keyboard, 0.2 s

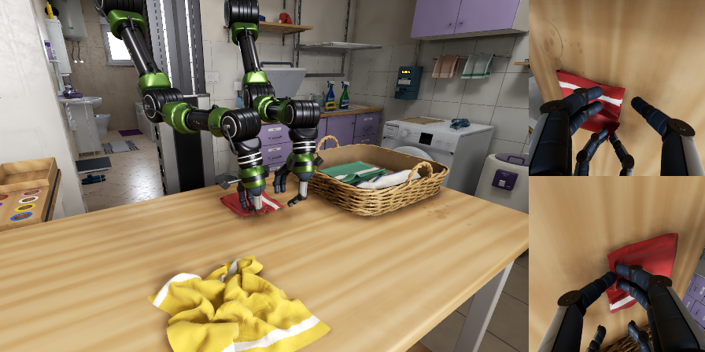R -39 352 676, -8 92 39, -48 -38 79, 0, tips 0 -9 146, 12 7 147, -12 7 147. L 63 339 720, -31 92 24, 49 37 -79, 40, tips 0 29 145, 12 -28 147, -12 -28 147. Base. Camera 1263, 0 36 93, 100 0 0

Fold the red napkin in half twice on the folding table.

R> f1 s1 thumb 0 3 0 index 0 -3 -1 middle 0 -3 -1
